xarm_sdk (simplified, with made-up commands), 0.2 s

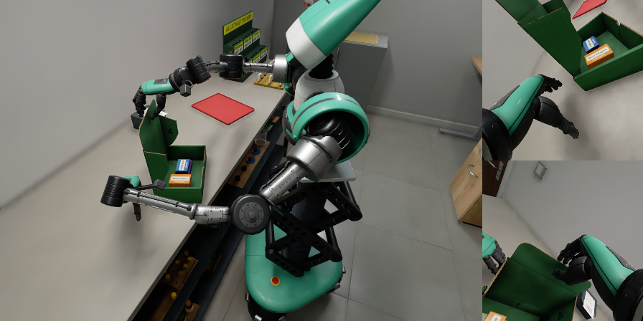R 573 69 1144, 39 1 -92, 92 6 39, 18, tips 15 30 125, 21 62 126, 4 63 126, -13 63 122, -28 67 109. L 591 244 927, 4 -13 -99, -29 95 -14, 96, tips 15 12 123, 21 -106 124, 4 -106 126, -13 -107 122, -28 -104 102. Base. Camera 261 836 1594, 1 -77 -63, -100 -3 3
right.set_servo_cartesian([573.1, 69.3, 1143.9, 157.2, 0.7, 93.6])
right.set_gripper_position(155)
right.move_thumb(15.1, 29.8, 124.7)
right.move_index(21.0, 61.8, 126.0)
right.move_middle(3.8, 62.8, 125.7)
right.move_ring(-12.9, 63.2, 122.0)
right.move_little(-27.6, 67.4, 109.4)
left.set_servo_cartesian([590.8, 243.7, 926.5, -172.1, 0.2, -163.2])
left.set_gripper_position(850)
left.move_thumb(15.4, 12.3, 122.7)
left.move_index(20.6, -106.4, 123.9)
left.move_middle(4.3, -105.9, 125.7)
left.move_ring(-12.8, -106.9, 121.7)
left.move_little(-27.7, -104.5, 102.1)
base.move(0.0, 0.0, 0.0)

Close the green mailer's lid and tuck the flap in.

right.set_servo_cartesian([574.0, 69.2, 1126.8, 160.7, 0.9, 93.7])
right.set_gripper_position(67)
right.move_thumb(15.2, 34.8, 124.7)
right.move_index(21.0, 54.8, 126.0)
right.move_middle(3.8, 56.8, 125.7)
right.move_ring(-12.9, 57.3, 122.0)
right.move_little(-27.6, 62.0, 109.4)
left.set_servo_cartesian([590.6, 243.8, 927.0, -172.1, 0.2, -163.2])
left.move_thumb(15.3, 12.2, 122.8)
left.move_index(21.3, -107.2, 123.4)
left.move_middle(4.4, -105.7, 125.5)
left.move_little(-27.9, -103.9, 102.7)
